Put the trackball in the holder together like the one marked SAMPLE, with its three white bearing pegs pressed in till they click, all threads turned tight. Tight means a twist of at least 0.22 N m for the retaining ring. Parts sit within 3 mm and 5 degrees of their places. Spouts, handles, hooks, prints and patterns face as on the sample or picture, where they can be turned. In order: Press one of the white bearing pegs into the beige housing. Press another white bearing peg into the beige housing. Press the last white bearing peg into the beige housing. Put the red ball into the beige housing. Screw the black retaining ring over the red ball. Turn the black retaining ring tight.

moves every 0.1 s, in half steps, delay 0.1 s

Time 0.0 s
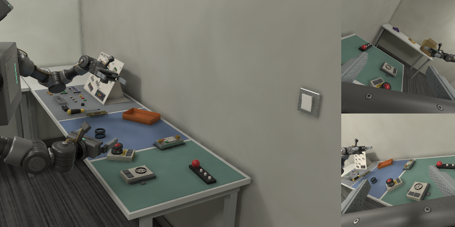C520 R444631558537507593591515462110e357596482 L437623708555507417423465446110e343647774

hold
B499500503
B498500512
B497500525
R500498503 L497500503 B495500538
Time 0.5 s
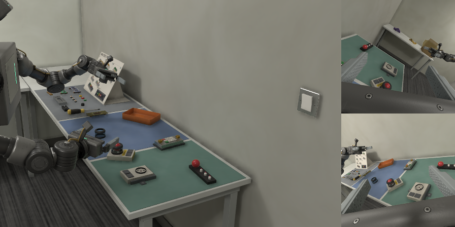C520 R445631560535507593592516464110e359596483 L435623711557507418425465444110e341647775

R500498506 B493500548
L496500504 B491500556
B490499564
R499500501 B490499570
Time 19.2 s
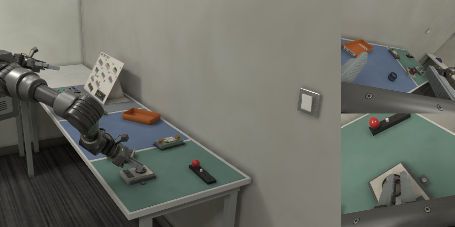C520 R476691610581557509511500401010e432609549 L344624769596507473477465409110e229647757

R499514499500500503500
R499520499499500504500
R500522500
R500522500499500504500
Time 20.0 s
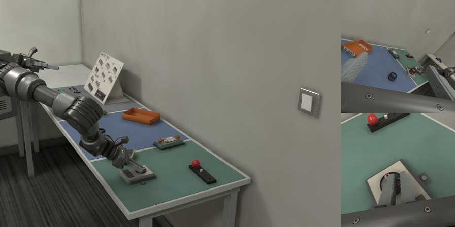C520 R476693610581558508511499401010e433610550 L342624769596507473477465409110e229647757

hold
R500512500501500501500
R499502501503500500510
R499498501503500500507
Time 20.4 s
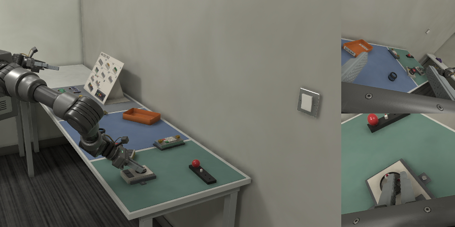C520 R476693610581557508511499401010e433610550 L343624769596507473477465409110e229647757

hold
R499500501
R499496501
R500482500
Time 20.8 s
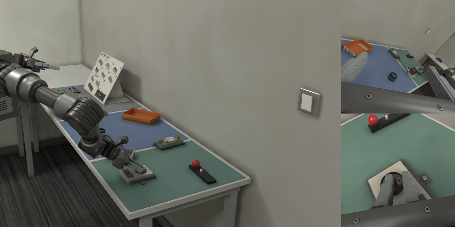C520 R476693610581557509511500401017e433611549 L343623769596507473477465409110e229647757

R503462500
R516444503
R529434507500498500500
R553438507500498500511
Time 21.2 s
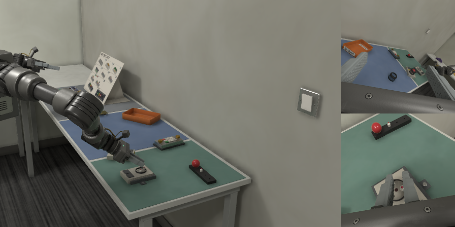C520 R478685611582557509511500401017e432604548 L344623769596507473477465409110e229647757

R581464508500498500500
R605486511499496501500
R614498516499494501500
R616500517500494500500
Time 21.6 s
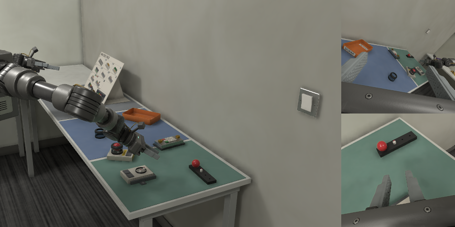C520 R496678613581557511513500401028e432600547 L344624769596507473477465409110e229647757

R614500519500494500500
R613500517500494500500
R614502519e523538550
R609512519500496500500
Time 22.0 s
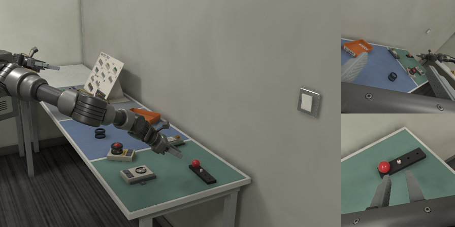C520 R520678617580558514517501401028e436607554 L343624769596507473477465409110e229647757

R599530518499496499500
R574546513499496499500
R545546510
R523536504
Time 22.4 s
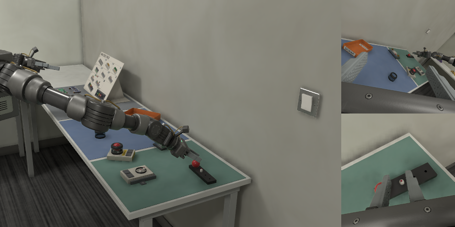C520 R538684620580558516519501402028e440616566 L344624769596507473478465409110e229647757

hold
hold
R499500501
hold
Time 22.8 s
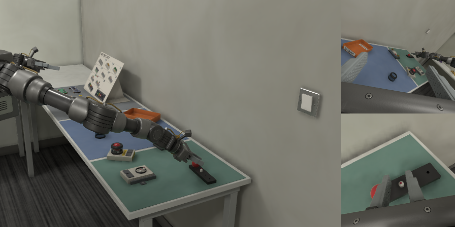C520 R540688620580558516519500402028e441620571 L344624769596507473477465409110e229647757

hold
hold
R504510501500500500495
R507522501
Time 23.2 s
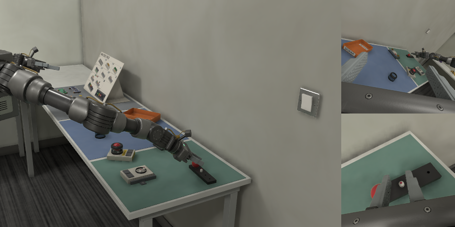C520 R540688620580557516519500402028e441620571 L344624769596507473477465409110e229647757

R509530502500500500494
R509532502
R506526500
R501520499
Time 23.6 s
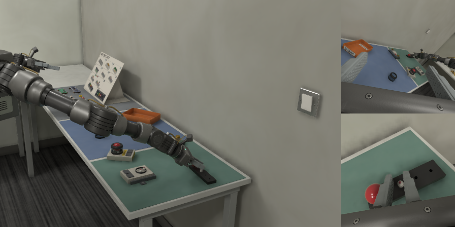C520 R542694621580558516519500402020e441624575 L344624769596507473477465409110e229647757

R499510499
hold
R500500500
R500500500500500500495
hold
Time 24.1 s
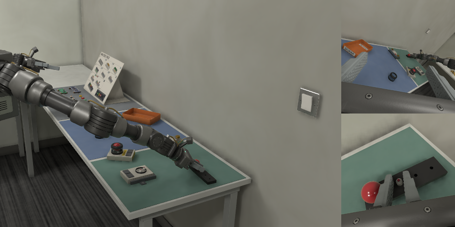C520 R542696621580557516519500402020e441626576 L344624769596507473477465409110e229647757

hold
R500498500500500500495
hold
R500500500500500500497
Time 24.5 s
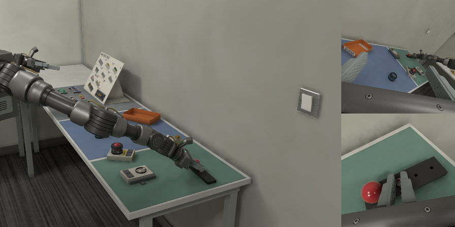C520 R542696621580558516519500402011e441626576 L344624769596507473477465409110e229647757

hold
R500500500
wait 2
R500488500
R499472499
R491446498
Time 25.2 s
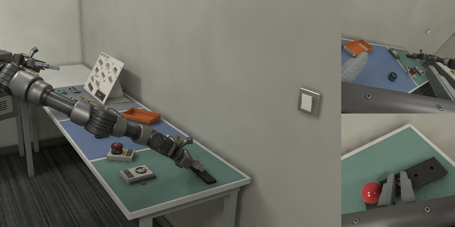C520 R542695621580558516519500402010e441625576 L344624769596507473477465409110e229647757

R479430497
R450432496500504500500
R419448495500506500500
R396470493500508500500
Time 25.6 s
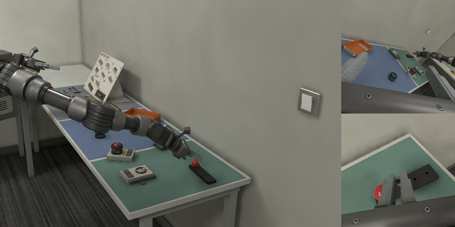C520 R537683620581557515518500402010e440617567 L344624769596507473477465409110e229647757

R386488492500508500500
R383498493500508500500
R385502491500508500500
R386502492501510501500
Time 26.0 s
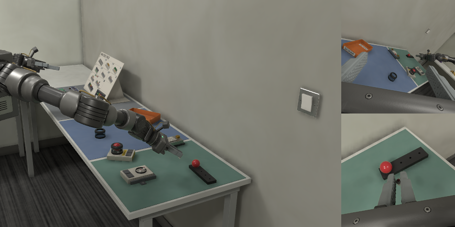C520 R514679619582557510513500401010e437608555 L344624769596507473477465409110e229647757

R385502491501510501500
R391500494499508501500
R398502492499508501500
R422506495500506500500
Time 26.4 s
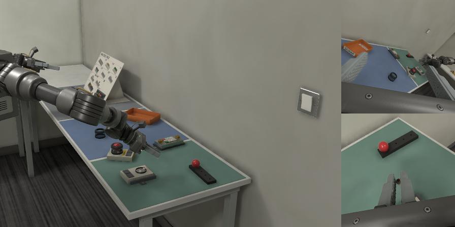C520 R491679617582557506507500400010e435605552 L344624769596507473477465409110e229647757

R447514496500504500500
R464520498499504501500
R470522497499504501500e513540536
R470522497e514552545
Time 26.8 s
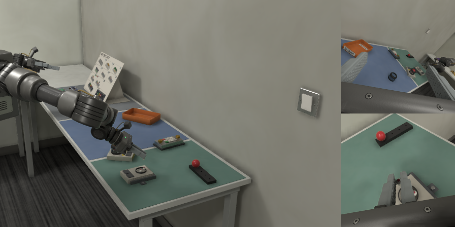C520 R478680616582557503504500400010e436609555 L344624769596507473477465409110e229647757

R476522500500502500500e508544536
R489526498e502512513
R496530499e501480493
R499530499e499462489
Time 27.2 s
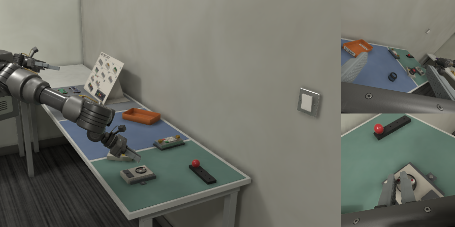C520 R473685616582557502503500400010e438615560 L344624769596507473477465409110e229647757

R499524499e501460490
R499520499e500468492
R499512499e500480494
R500504500e499490499
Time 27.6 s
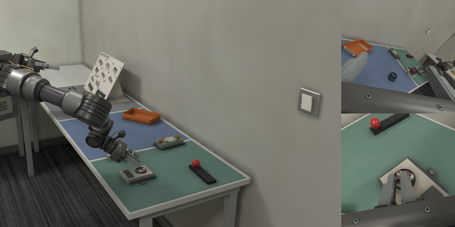C520 R473690616582557501502500400010e438609559 L344624769596507473477465409110e229647757

R500500500e500496500
hold
hold
R500500500500502500500
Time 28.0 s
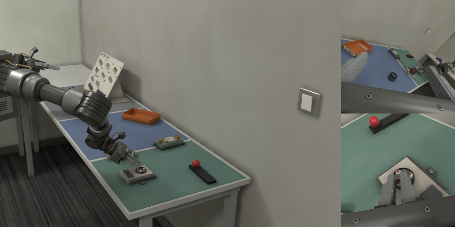C520 R473691615582557502502500400010e438608558 L344624769596507473477465409110e229647758

R500500500
hold
hold
hold
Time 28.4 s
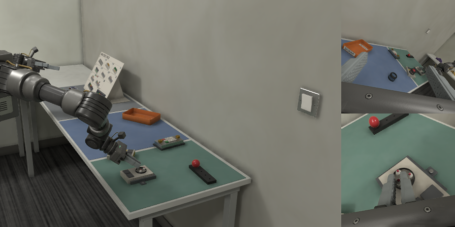C520 R473691615582557501502500400010e438608558 L344624769596507473477465409110e229647758

R499504501500500500495
R499510501499500501500e506496511
R500514500
R501514499500498503500
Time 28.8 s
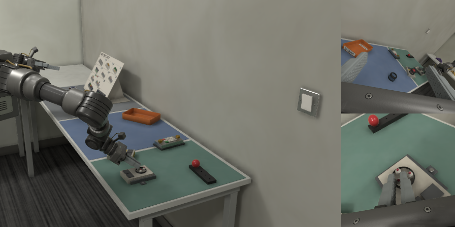C520 R473692616582558501501500400010e439608559 L344623769596507473477465409110e229647757

R501516499
R501518499500498503500
R501520499499500504500
R503522497
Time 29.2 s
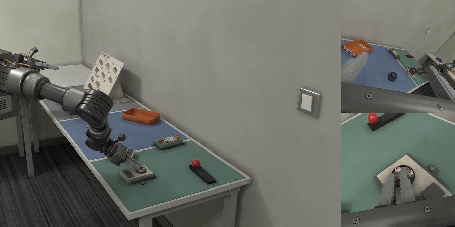C520 R473694616582558501502500400010e439607561 L343623769596507473477465409110e229647757

R503522497499498507500
hold
hold
R501510499500500503500
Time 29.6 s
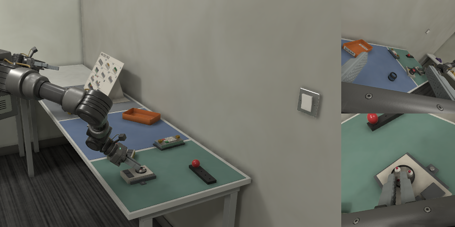C520 R473694616581558501502500400010e439607561 L343624769596507473477465409110e229647757

R500500500501500499510
R500498500501500499507
hold
hold
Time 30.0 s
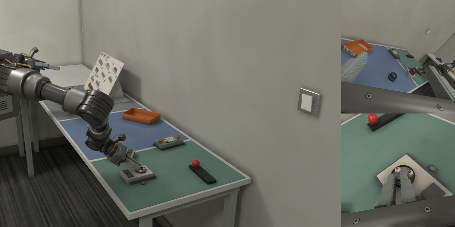C520 R473693616582558501501500400018e439607561 L344624769596507473477465409110e229647757

R499498499e495502493
R500492500e494504489
R500484500e492506485
R497480503e494512489
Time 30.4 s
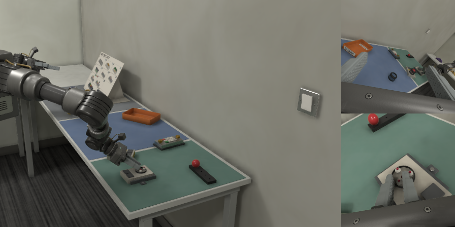C520 R473692616582558502502500400017e439607560 L344624769596507473477465409110e229647757

R499478501e494520489
R509470502e497524500
R520460502e502518507
R526456504e505510510
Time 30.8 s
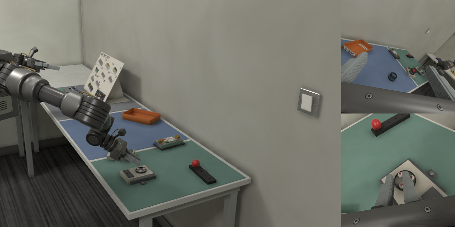C520 R474687616582558502502501400017e437611558 L343623769596507473477465409110e229647757

R526456504499500499500e506500508
R533466505499498499540e498484493
R546480511500498500540e495476479
R560492513500498500540e493478481
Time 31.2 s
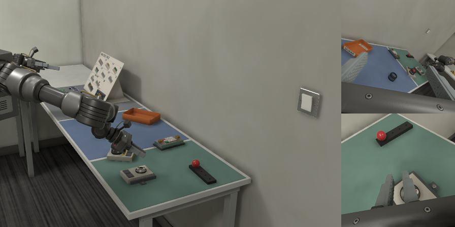C520 R480679617582558502503500400017e438610559 L344624769596507473477465409110e229647757

R565492517500496500534
R582494522
R598496528501494499500
R611500532501494499500
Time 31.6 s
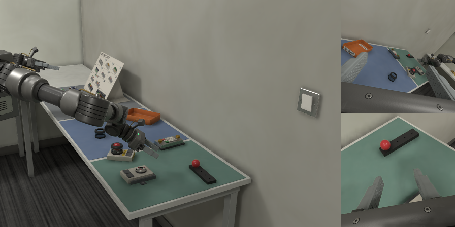C520 R495678621581558503504500400058e437607557 L344623769596507473477465409110e229647757

R615500530501494499500
R617500531501494499500
R612502530499494499500
R601520528499494499500
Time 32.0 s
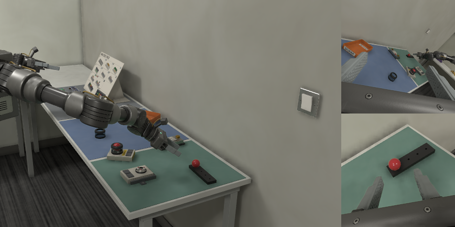C520 R518679627581558507508500400058e440612563 L344624769596507473477465409110e229647757

R588538522
R560546513501496499500
R534542506
R514526502
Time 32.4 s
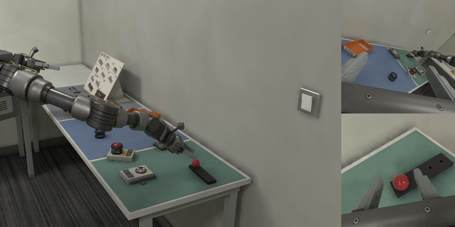C520 R534686631581558509511500401058e442619575 L344624769596507473478465409110e229647757

hold
hold
hold
hold
R504510501500500500492
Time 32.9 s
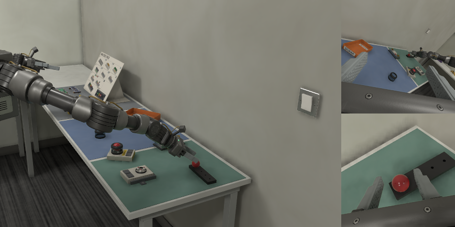C520 R535688631581557509511500401058e442621577 L344624769596507473477465409110e229647757

R507520501
R509530502
R507532501
R506528500
